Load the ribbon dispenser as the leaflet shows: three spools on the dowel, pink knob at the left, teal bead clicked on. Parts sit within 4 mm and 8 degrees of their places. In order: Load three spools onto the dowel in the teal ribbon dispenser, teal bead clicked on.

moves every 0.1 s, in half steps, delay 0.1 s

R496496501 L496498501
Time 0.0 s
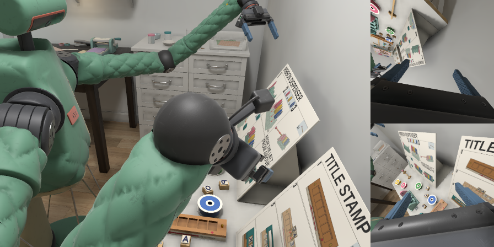C529 R528571357544561566569525432110e426622270 L579557531528564428593499536110e475602609

B496500500
R499496501 B487500500
B474500500
L492490500 B461500501
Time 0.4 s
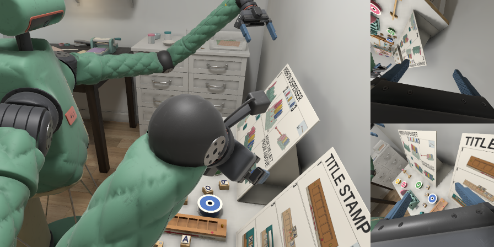C529 R523572356544561566568525432110e420623269 L574558530528564428593500536110e469602608

R489492500 B451500501
B444500501
B439500501
B437500501
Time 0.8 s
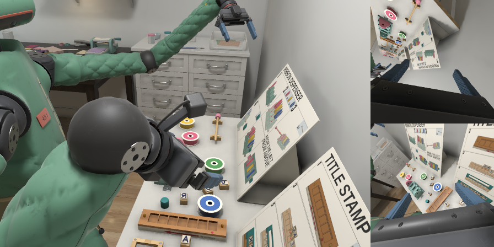C529 R499571352544560566569525432110e398623265 L550556526529564428593499536110e446602604

B437500500
B442500500
B449500501
B459500501
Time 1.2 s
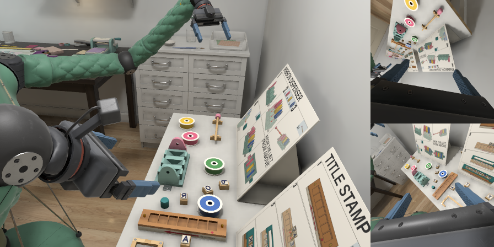C529 R475571347544560567569525432110e373622260 L525556521529564429593499537110e421602599

B472500500
B484500500
hold
hold
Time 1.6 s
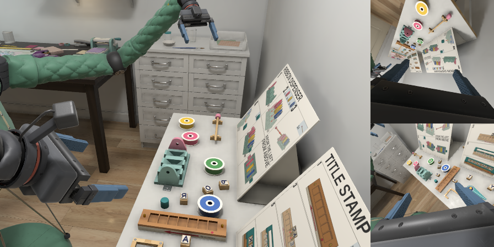C529 R468571346544560567569525432110e366622258 L518557520529564429593499537110e414603597

hold
hold
hold
hold
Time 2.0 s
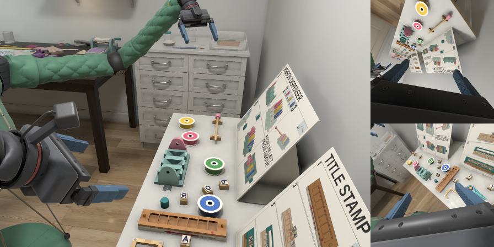C529 R467571345544560567569525432110e366622258 L518557520529564429593499537110e413602597

hold
hold
hold
hold
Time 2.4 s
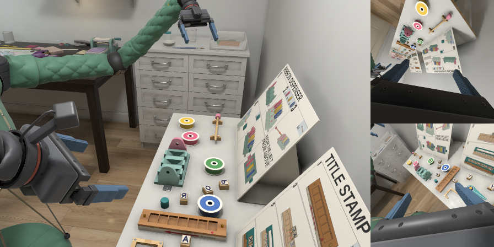C529 R468571346544561567569525432110e366622258 L518557520529564429593499537110e414602597

R496498501e497494500 Le503500497
Re496492501 Le501496496
Re496492501 L496498501e500496497
Re496492501 Le500496497
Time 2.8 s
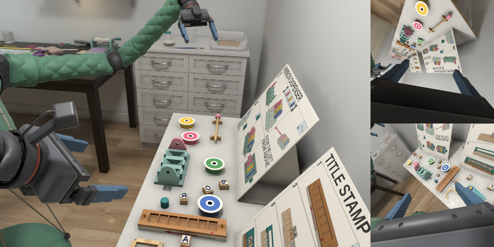C529 R467571346544560567569525432110e365622259 L518557520529564429593499537110e413601598

Re494490503 Le500494497
Re492488503 Le497492497
Re490486504 Le497490497
Re489486506 L497500503e496490499
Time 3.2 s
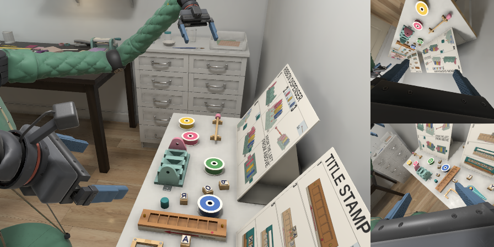C529 R467571346544560567569525432110e363621260 L518557520529564429593499537110e411599599

Re489486506 Le496488499
Re487484504 Le496486499
Re486484506 Le496486499
Re486482506 Le494486497
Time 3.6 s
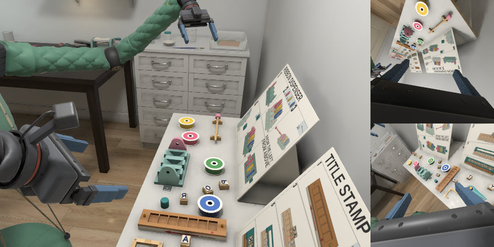C529 R467571346544560567569525432110e360619262 L518557520529564429593499537110e409596600

Re486482506 Le494486497
Re486482506 Le494484497
Re487480507 Le494484497
Re485480507 Le494484497
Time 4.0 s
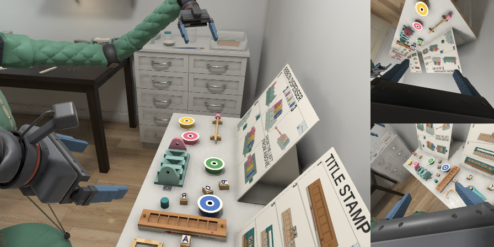C529 R467571346544560567569525432110e356617264 L518557520529564429593499537110e406592601

Re485478507 Le494482497
Re485478507 Le494482497
Re485476507 Le494482497
Re485476507 Le494482497
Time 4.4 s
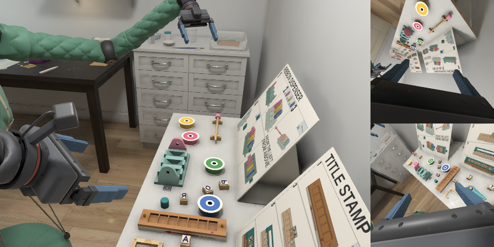C529 R467571346544560567569525432110e352613266 L518557520529564429593499537110e403588601

Re486476509 Le494482494
Re486474509 Le494480494
Re486474509 Le494480494
Re485472507 Le494480494
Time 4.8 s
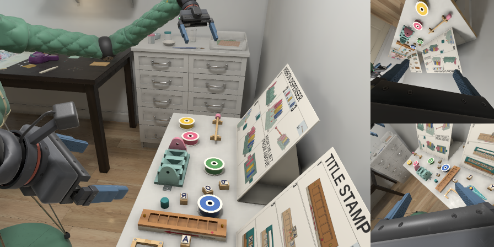C529 R467571346544560567569525432110e347609269 L518557520529564429593499537110e401584602

Re487472507 Le496480496
Re492478506 Le497484494
Re496480504 L499496501e500488494
Re499482501 L499494501e501488493
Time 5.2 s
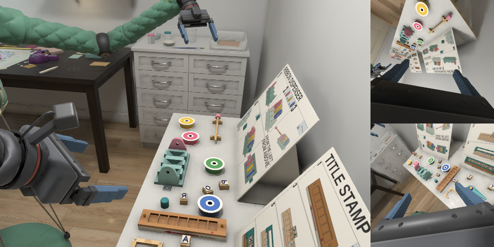C529 R467571346544560567569525432110e344605271 L518557520529564429593499537110e398580602

Re499484501 Le503492494
Re500486500 Le503494494
R496494501
Re507490498 Le506496494
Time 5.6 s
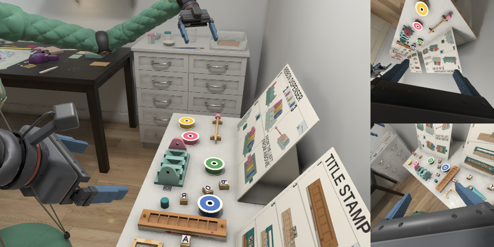C529 R467571346544560567569525432110e342604272 L518557520529564429593499537110e398578602

R499494501
hold
hold
hold
R504500513500500500464 L491504497501502499464
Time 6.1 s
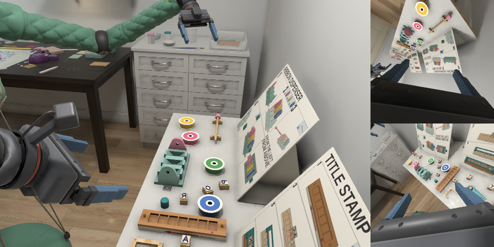C529 R467571346544561567569525432110e342603272 L518557520529564429593499537110e398578602

R516508527 L486512492504506496500
R535518545 L484520488511512491500
R549526561 L483524486518518487500
R558532572 L480528486521524487500
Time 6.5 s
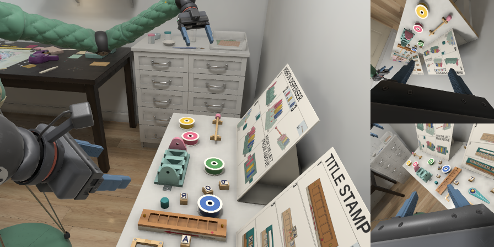C529 R474575353543561567569525432074e350599270 L515560518527567431595493530074e397579602

R561534578 L478528485521524487500
R562534579 L478526485521524484500
R559532577499500499500 L477526486522524483500
R548528563491494497500 L479526488524524484500
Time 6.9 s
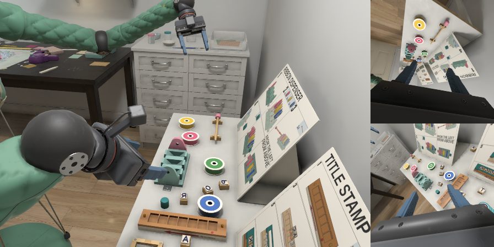C529 R488583369543561567569525432074e367591267 L512567514523575438597478510074e397578603

R535520547483486498500e586446500 L478526485522524485500
R523516531476480499500e582446501 L480526486522524485500
R515512522472478498500 L479528488522526485500
R512512520470476499500 L479528488521526484500
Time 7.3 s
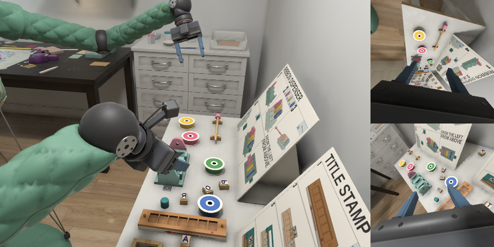C529 R496589379536570562577516438074e382580267 L508574511522582447594467487074e397577603

R513510518470476499500 L480528486521524484500
R513510518470476499500 L480528486522524485500
R513510518470476499500 L481528485522524485500
R512510520470476499500 L481526485521524484500
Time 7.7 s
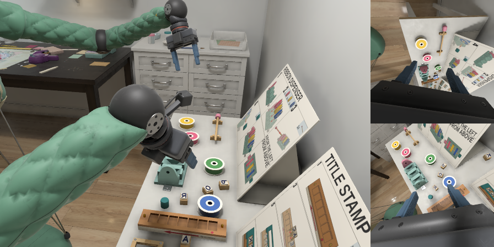C529 R499592382526582551587503451074e397581273 L504581508523587457585461464074e397577603

R513510518470476499500e570504542 L480526486522524485500
R513510518470476499500 L481524488522524485500
R514510517470476499500 L483526486522526483500
R514512517470476499500 L481526485522526483500
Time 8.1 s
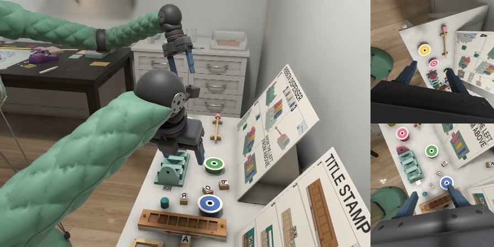C529 R503595386518592535595493468074e410581281 L500587505526591467571459443074e397576604

R514512514470476499500 L481524485522524485500
R513514512470476499500 L481526485522524485500
R514516514469476498500 L481526485522524485500
R514516511470478499500 L484526488521524484500
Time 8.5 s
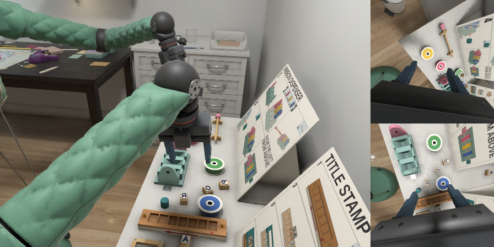C529 R506599389513598517599488488074e421582290 L497594501532592477554463424074e397575604

R514516511470476499500 L483528486521526484500
R513518510472476498500e543492536 L487528488522524485500
R513520507470476499500e543474527 L490528487524524484500
R513520501469476498500e541466523 L493530487521524484500
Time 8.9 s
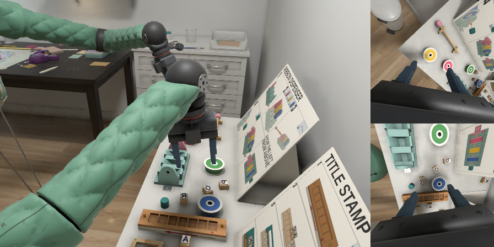C529 R510604391513599497599488509074e429579296 L494600498540591486534472410074e397575604

R511520503469476498500e540462522 L494530489521526484500
R510524501470476499500e534476525 L498532490522526485500
R510524498470476499500e532486528 L504532493524524484500
R508524497470476499500e532478525 L506532494522524483500
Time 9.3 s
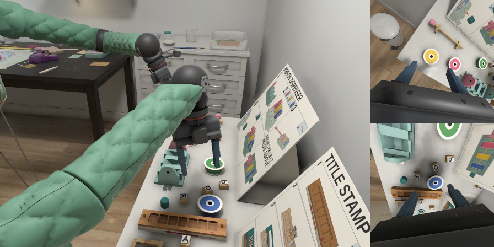C529 R513609391515596477595492529074e436572299 L494608496548587493513484402074e398576603

R508522494472476498500e529474522 L508532494521524484500
R507524493477482498500e520488519 L513532498517520488500
R504528493483486500500 L513532498513514490500
R503524494490492502500 L511526500506508494500
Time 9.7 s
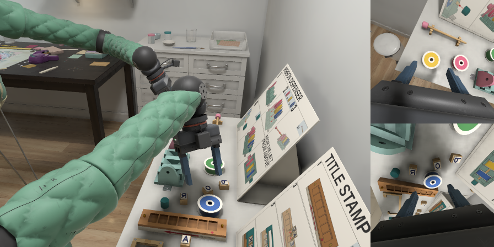C529 R515616389521590462589498545074e439568301 L497616495556583496496498400074e398577602

R501516496 L508516500501502499500
R499508499 L504506501
R497500500 L499500501
hold
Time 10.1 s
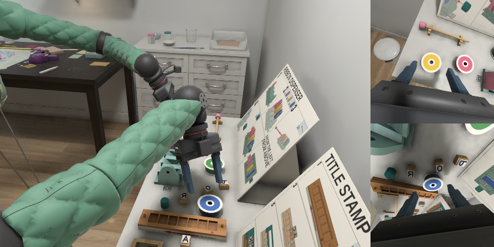C529 R516619388521589460588500547074e439569302 L499619494557582497495500400074e398578602

hold
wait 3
R496494501 L496496501
R494492503 L494494500
L496494501
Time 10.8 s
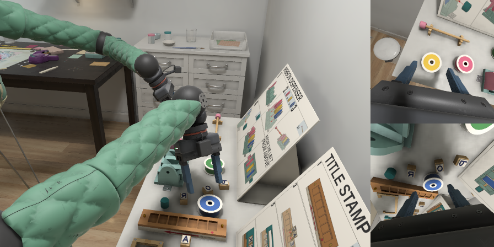C529 R515619388521589460588500547074e439569301 L499619494557582497495500400074e398578602

hold
hold
R500506497 L501506501
R504514493499500499500 L508516500
